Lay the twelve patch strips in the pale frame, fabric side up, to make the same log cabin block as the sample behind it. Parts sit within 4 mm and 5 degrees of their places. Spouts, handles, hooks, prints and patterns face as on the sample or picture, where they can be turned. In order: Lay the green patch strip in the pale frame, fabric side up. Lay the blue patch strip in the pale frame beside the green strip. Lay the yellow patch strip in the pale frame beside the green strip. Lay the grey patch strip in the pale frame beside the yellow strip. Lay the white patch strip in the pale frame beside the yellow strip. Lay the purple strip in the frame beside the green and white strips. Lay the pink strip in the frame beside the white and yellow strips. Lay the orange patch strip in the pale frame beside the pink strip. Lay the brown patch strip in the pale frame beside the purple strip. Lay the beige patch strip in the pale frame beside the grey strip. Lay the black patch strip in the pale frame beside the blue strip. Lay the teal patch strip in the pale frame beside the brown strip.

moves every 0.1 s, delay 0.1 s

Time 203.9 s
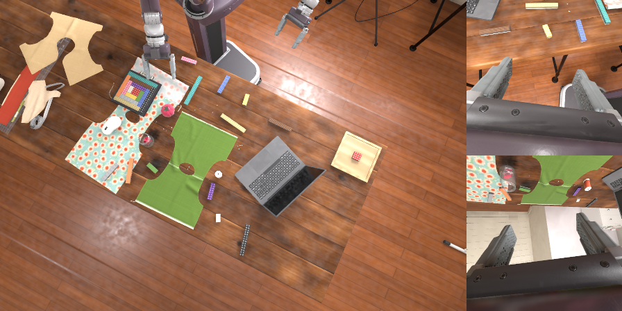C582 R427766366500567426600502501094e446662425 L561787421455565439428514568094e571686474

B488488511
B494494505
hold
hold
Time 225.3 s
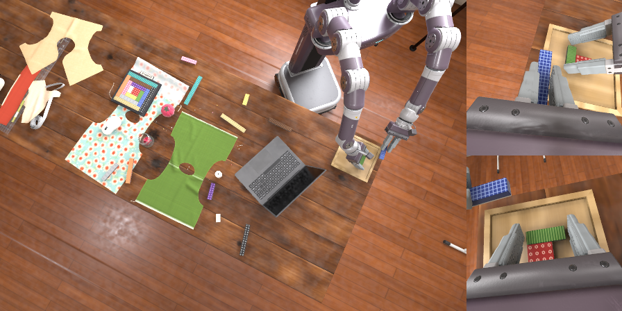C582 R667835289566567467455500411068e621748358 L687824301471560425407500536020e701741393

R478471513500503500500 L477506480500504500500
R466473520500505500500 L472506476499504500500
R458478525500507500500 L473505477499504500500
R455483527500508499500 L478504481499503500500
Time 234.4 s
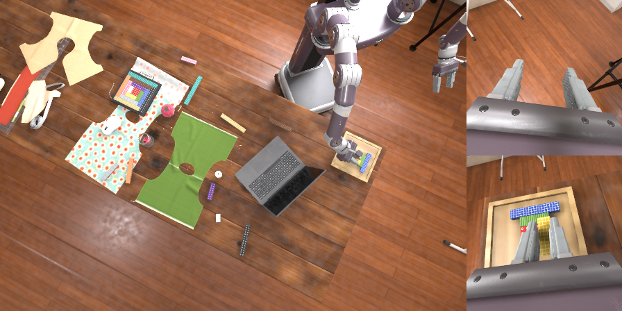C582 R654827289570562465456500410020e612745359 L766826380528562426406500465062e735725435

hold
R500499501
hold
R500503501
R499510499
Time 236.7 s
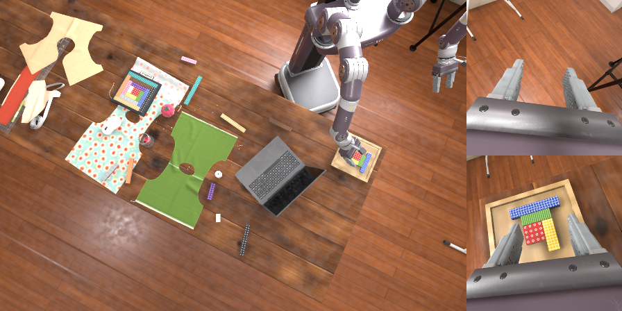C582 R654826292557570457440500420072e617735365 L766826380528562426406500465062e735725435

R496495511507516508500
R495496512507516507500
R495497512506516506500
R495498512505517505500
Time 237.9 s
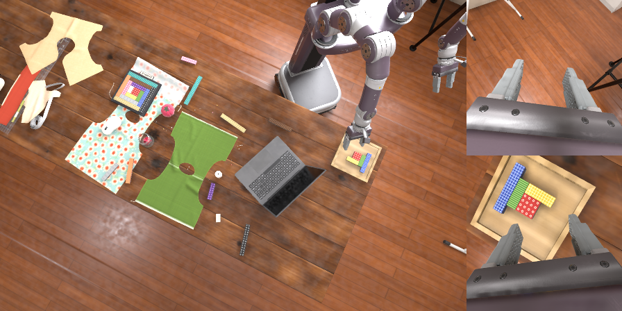C582 R648824306510586449402500482072e629721377 L766826380528562426406500465062e735725435

R494499515496518501500
R494499514495517501500
R494499514493517501500
R494498514493517501500
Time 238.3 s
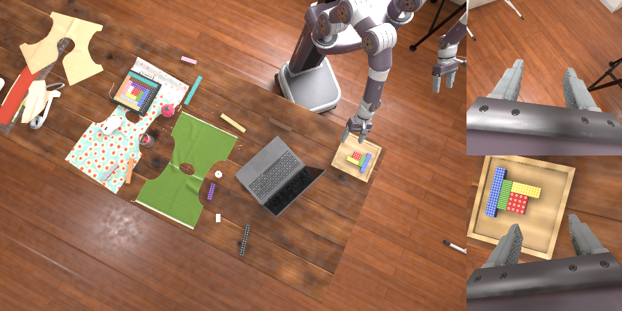C582 R646824312495582443400500508072e632723384 L766826380528562426406500465062e735725435

R494498513493517502500
R494499513492516503500
R495499512492514503500
R496499511494513503500
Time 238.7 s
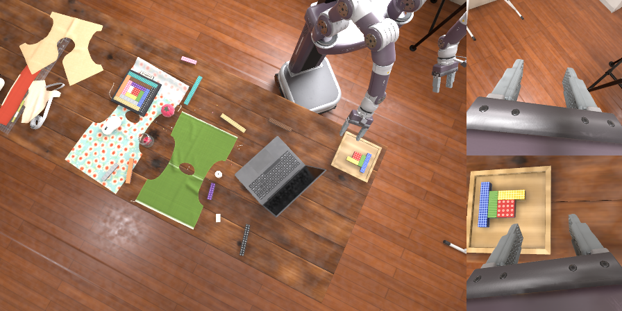C582 R644824319476574437407500536072e637726391 L766826380528562426406500465062e735725435

R496499508496510503500
R497499506497506502500
R498499503498503501500
hold
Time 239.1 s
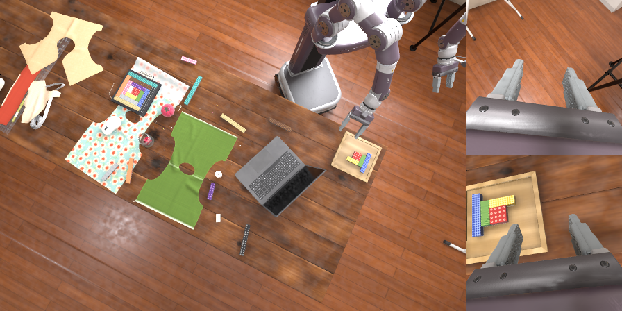C582 R643824322466569437412500547072e640728391 L766826380528562426406500465062e735725435

R499500501
hold
hold
B501502498
B503505495
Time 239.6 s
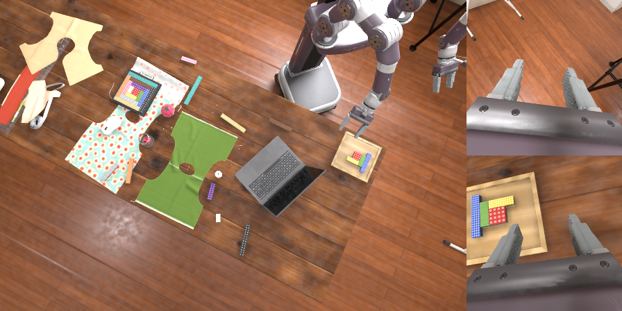C582 R643824322465569437412500548072e640728391 L766826380527562426406500465062e735725435

B505508491
B507512487
B509516483
B511519479
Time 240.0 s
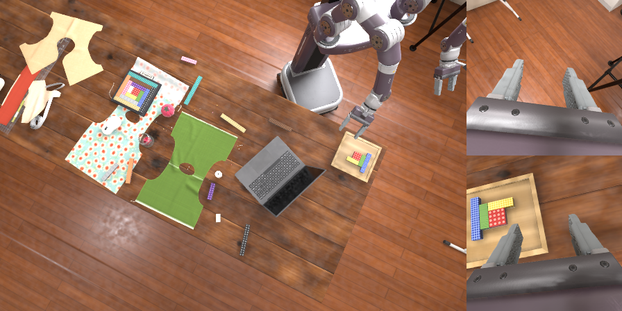C582 R643824321463569438414500551072e642728391 L768826375525562425405500468062e738725432

B514522476
B516526473
B518529469
B519531465
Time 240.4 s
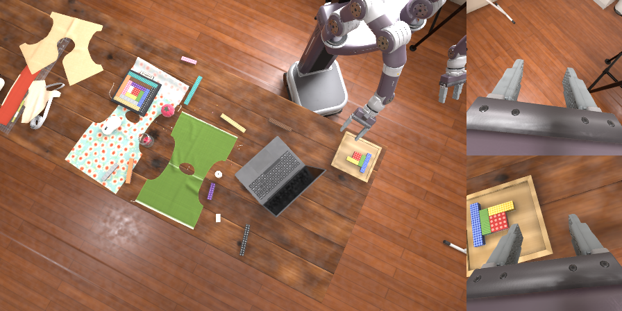C582 R644824319458569441419500558072e650728388 L773826362518562423403500477062e749725420

B521534462
B524538459
B525540457
B527543453
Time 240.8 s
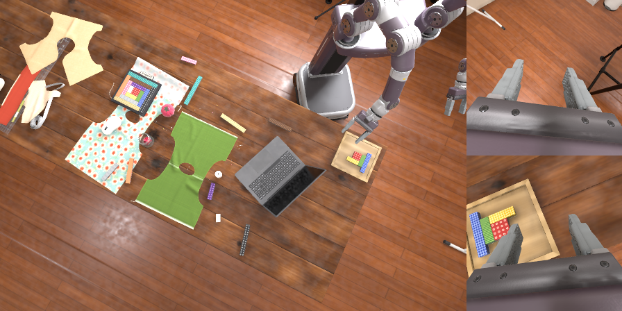C582 R645824316451569447427500568072e659728384 L779826342509562422401500489062e762725404

B529545450
B531547447
B532549445
B533552443
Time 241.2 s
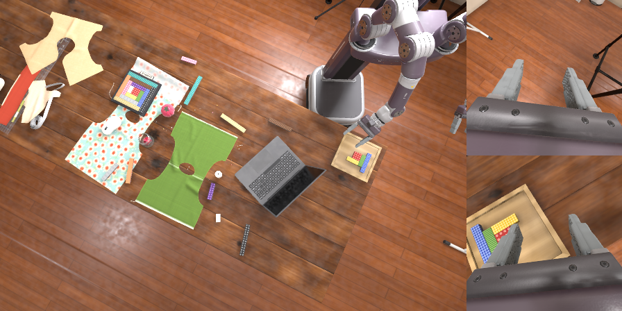C582 R645824312443569455438500579072e670728377 L781826317496562421400500505062e774725380

B535554441
B536555439
B537556437
B538558435
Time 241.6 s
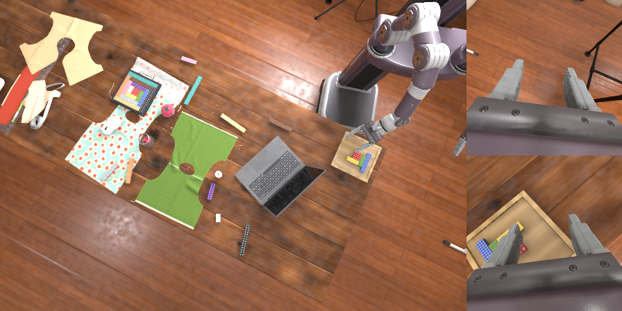C582 R645824308436569467454500589072e682728367 L780826287482562423403500523062e784725350

B539560434
B540561432
B540561432
B542563430
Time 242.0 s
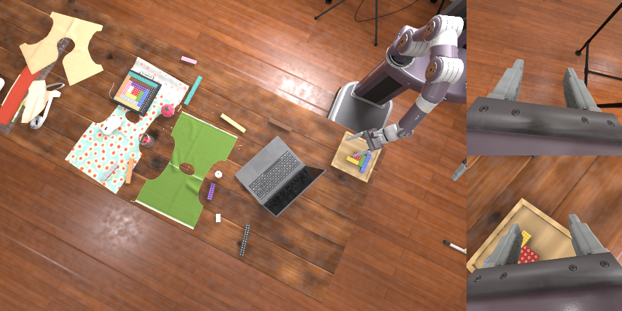C582 R644823303430569480473500596072e692728353 L772826255466561429409500542062e789725316

B542563430
B541562431
B542563429
B542563429
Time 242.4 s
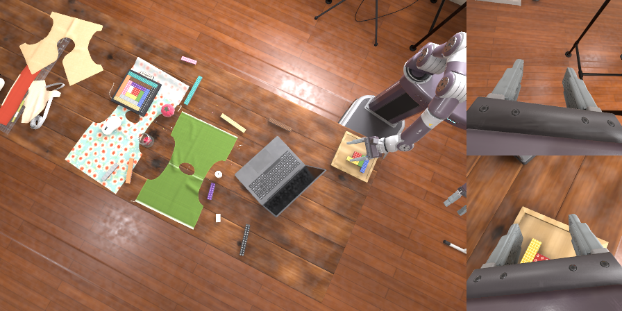C582 R642824298428569496494500600072e699728337 L757826224452562437421500561062e786725280

B542563429
B542563430
B541562432
B541562431
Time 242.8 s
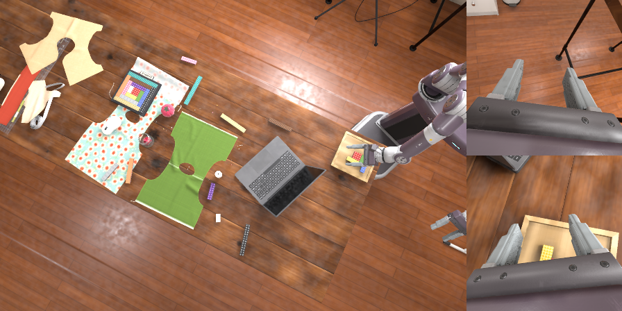C582 R639824294428569509513500599072e702728324 L738826200441562447433500575062e779725254

B539559434
B539559434
B538558436
B537556437
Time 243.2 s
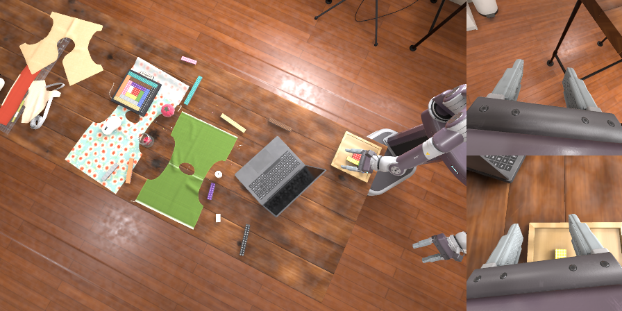C582 R635824291432569525535500594072e703728303 L710826177431562462452500588062e760725216

B536554439
B535554441
B533551444
B531549446
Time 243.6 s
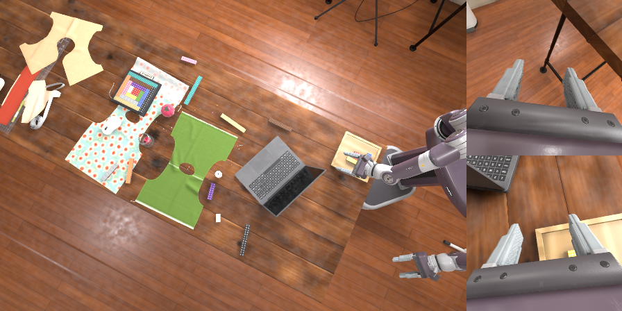C582 R630824288438569537551500586072e700728288 L684827163425562475468500595062e740725192

B530547448
B528544451
B526541454
B525539457
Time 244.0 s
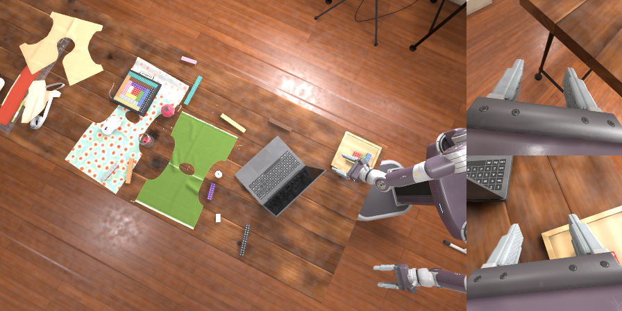C582 R627824287444569546564500577072e696728277 L661826155422562487483500599062e721725176

B523537459
B521534463
B519531466
B517528470
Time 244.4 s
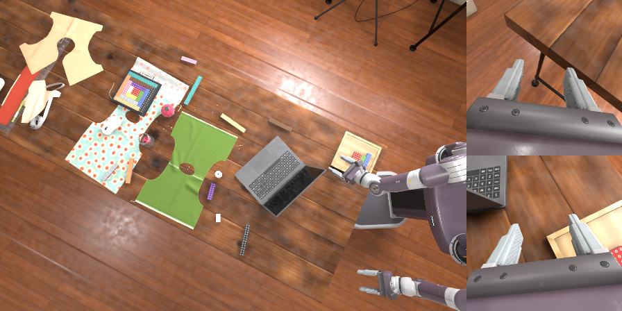C582 R624824286450569552572500569072e692728268 L643826151421562496495500600062e705725165

B515525473
B513522476
B511518480
B509515484
